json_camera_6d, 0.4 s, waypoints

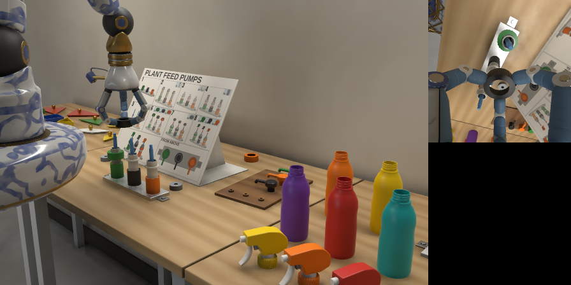R -230 -49 1189, 0 96 28, 78 -18 61, 39, tips 0 -28 132, 24 14 133, -24 14 132. Base. Camera 435, -1 -96 -27
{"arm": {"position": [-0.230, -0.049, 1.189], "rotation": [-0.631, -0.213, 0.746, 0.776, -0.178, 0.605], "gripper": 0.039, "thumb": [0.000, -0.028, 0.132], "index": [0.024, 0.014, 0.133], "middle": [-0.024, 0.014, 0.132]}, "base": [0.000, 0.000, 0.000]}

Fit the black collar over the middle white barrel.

{"arm": {"position": [-0.208, -0.031, 1.168], "rotation": [-0.627, -0.204, 0.752, 0.779, -0.176, 0.602], "gripper": 0.024, "thumb": [0.000, -0.027, 0.132], "index": [0.021, 0.013, 0.132], "middle": [-0.021, 0.013, 0.131]}, "base": [0.000, 0.000, 0.000]}
